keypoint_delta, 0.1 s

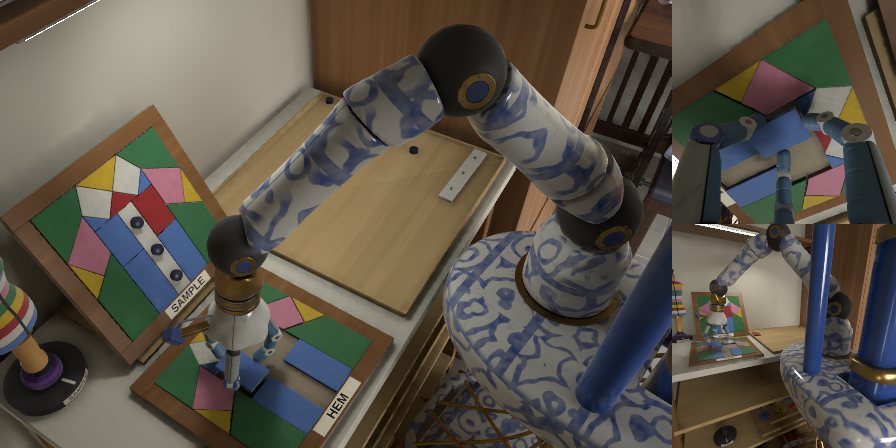R -152 801 463, -12 99 -6, 4 7 100, 48, tips 0 -32 146, 28 16 146, -28 16 146. Base. Camera 845, -1 73 68, 100 1 0

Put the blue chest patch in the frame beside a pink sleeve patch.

R500501500500502514499500485t500505499i493496498m507495498 B500500500
